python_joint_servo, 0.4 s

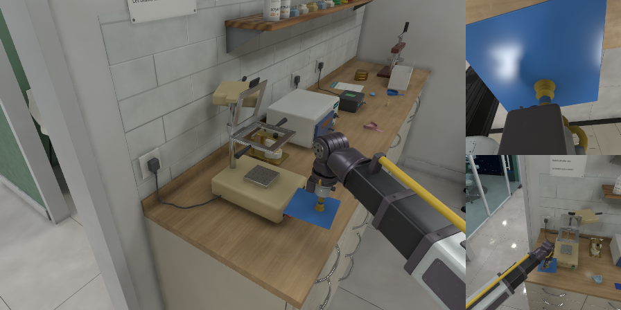R joints -58 97 72 77 0 -97 -38, 385 528 151, 0 0 -100, 100 10 0, 0. Torso joints 669. Camera -254 348 712, 69 50 -53, 59 -81 -1
arm.servo_j([-1.004, 1.691, 0.072, 0.077, 0.002, -1.688, -0.667])
arm.gripper.move(0.000)
torso.move(0.669)

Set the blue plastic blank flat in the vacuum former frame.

arm.servo_j([-0.953, 1.803, 0.098, 0.103, -0.002, -1.806, -0.653])
